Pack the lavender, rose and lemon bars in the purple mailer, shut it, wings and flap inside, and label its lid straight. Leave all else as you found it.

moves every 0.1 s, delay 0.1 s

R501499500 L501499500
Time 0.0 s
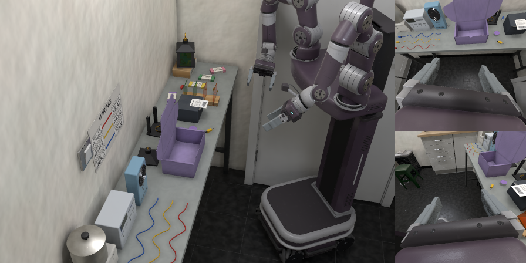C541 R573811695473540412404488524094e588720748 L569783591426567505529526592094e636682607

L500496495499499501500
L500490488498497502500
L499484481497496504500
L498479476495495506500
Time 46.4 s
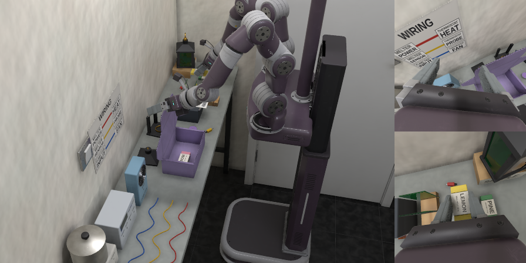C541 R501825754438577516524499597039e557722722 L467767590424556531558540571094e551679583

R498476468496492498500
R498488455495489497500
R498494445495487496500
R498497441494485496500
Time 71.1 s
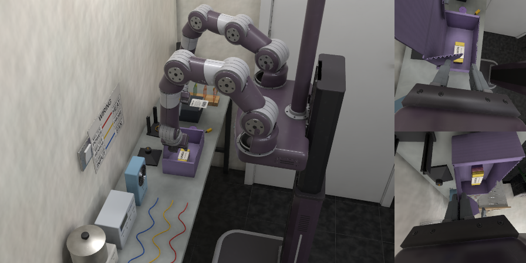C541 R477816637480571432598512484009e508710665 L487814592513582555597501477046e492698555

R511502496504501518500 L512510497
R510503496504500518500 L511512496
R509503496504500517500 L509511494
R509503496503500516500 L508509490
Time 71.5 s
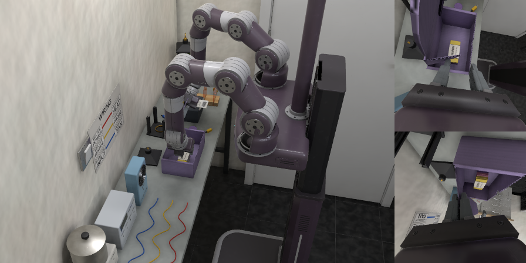C541 R482818636459566437590542485009e513712668 L493819591513582556597501476046e492703555

R508504497503500514500 L507503481
R507504497503500512500 L503494475500498500500
R506503498502500510500 L499482481500495500500
R504502498502500508500 L494471491500492500490
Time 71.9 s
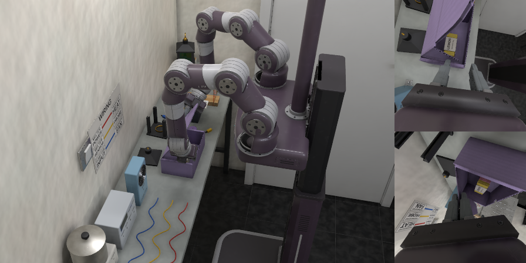C541 R485819635447560440581558487009e516716670 L495820584512582556597501478046e491703550

R504502498501500507500 L493461500500489500500
R504502499501500506500 L494455508500487500473
R503502499501500505500 L498458516500489499500
R503501499501500504500 L503467523501492499483
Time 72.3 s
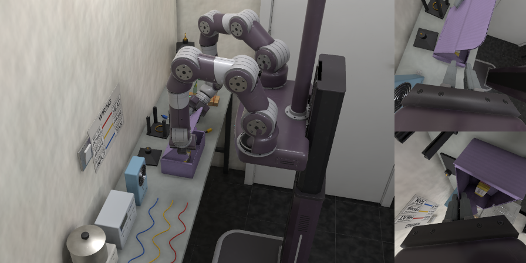C541 R486820635441555441573567489008e518721672 L492802584502582557600501496017e501684548

R502501499500500503500 L509480534501495500500
R501501499500500502500 L513491545
R501501499500500502500 L514497549
L515499550501500499500
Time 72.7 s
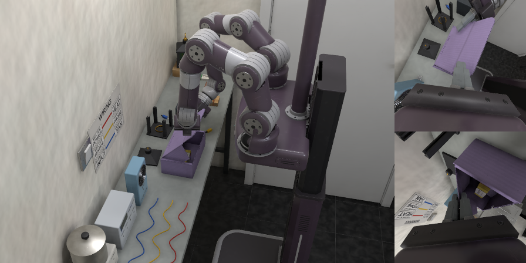C541 R487821634438553442570570490008e518722672 L495795598498582557600501502000e509680557

R501500499500500501500 L515499550
Re496504506 L515499549e510503536
R501500499500500501500e496503505 L517503541
Re496503505 L518508530
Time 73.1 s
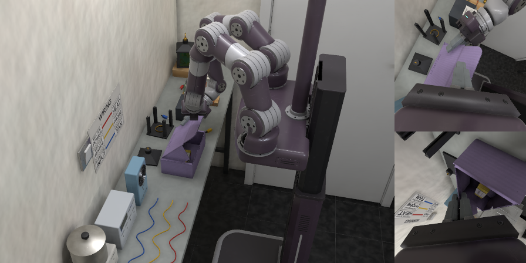C541 R487821634437552442569571490008e518723673 L502796622499582557600500502000e516682575

R500500499500500501500 L520513515
L521520502
L519527498
R500499499500500501500 L516532497
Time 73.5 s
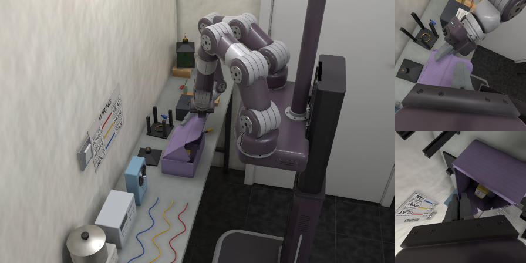C541 R487821634437552442569572490009e517724674 L509802628498582557600501502000e520687580

R500500499500501501500 L508534498e494530517
R500500499500501502500 L500534498
R500499499500501502500 L492531496
R501499498500501502500 L486528492
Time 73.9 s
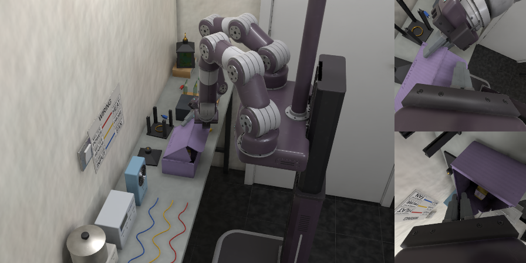C541 R488822634435550442566575491009e518726675 L511816629498581558600501502000e518700586

R503500498501500505500 L486522490
R505502498502499508500 L491516491
R507504498502499511500 L499511493
R508505498503499514500 L505507494
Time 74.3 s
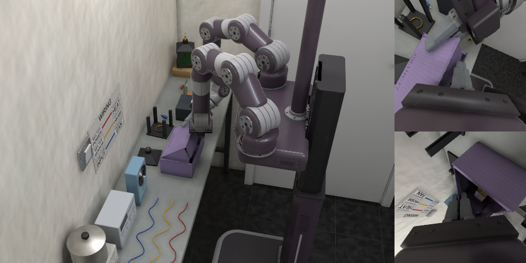C541 R488823634431546444559580492008e519729676 L506825626499582558600500501000e511709586

R507505498503499512500 L510497496
R505504498502500508500 L512487496
R503503498501500505500 L504478494
L494474490
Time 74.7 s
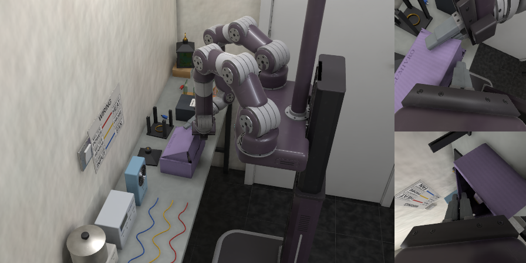C541 R490825634424535445545589496008e523738678 L510825624499582557600500502000e514708586

L484473487
L476477486
L473489490
L475502496
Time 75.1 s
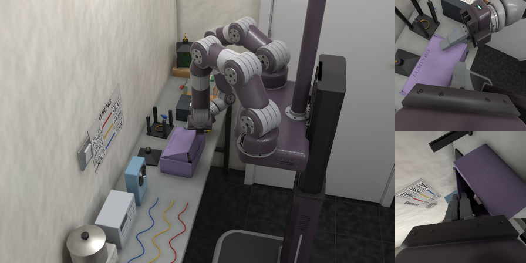C541 R490825634424534445543590496008e523740678 L504814619499582558600500502000e510698579

L484508500
R501500499500500500518 L493508501
L498504499
hold
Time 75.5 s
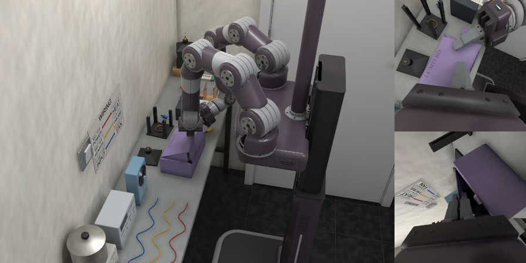C541 R490826634424534445543590496027e523740678 L496817619499582558600500502000e505701577

hold
R501498499
R505497502 L501500499
R511495507
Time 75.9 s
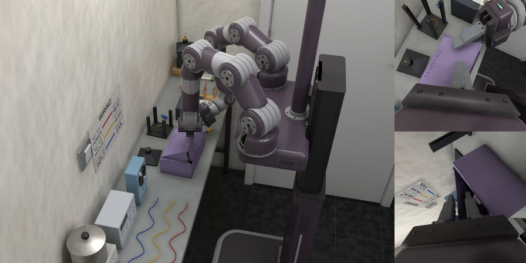C541 R491825634424534445543590496027e524739679 L496817619499582558600500502000e505701577

R519491512
R525489516
R529488518 L503503499
R530487520 L505508498
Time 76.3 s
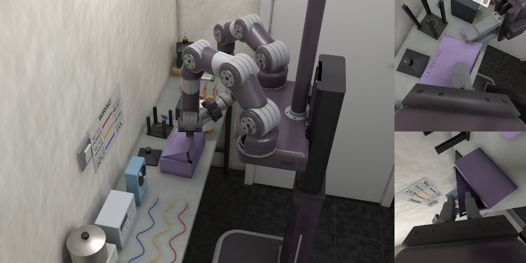C541 R499822640423534446543590496026e533737686 L496817619499582558600500502000e505701577

R530487520 L508515498
R529487520 L510522497
R522491514 L509522499
R512495507 L507519498
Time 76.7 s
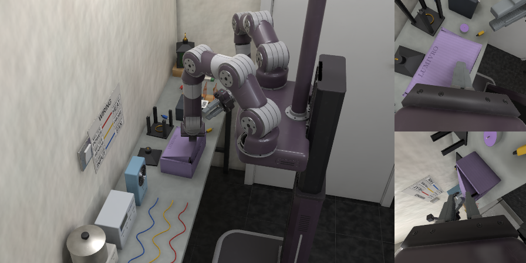C541 R512817650423534446543590496026e552731695 L499824618499582558600500502000e505706579

R505497502 L505516497
L504513497
L502507498
L501502500
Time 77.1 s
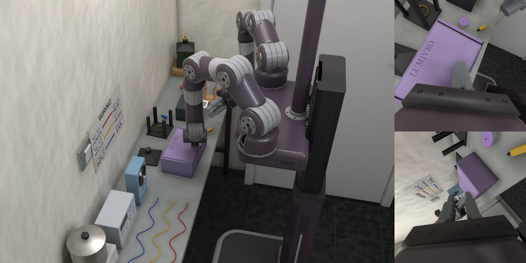C541 R514816651424534445544590496026e556729697 L501831618499582558600500502000e505714581

hold
hold
L501488498
L499477495500500500511
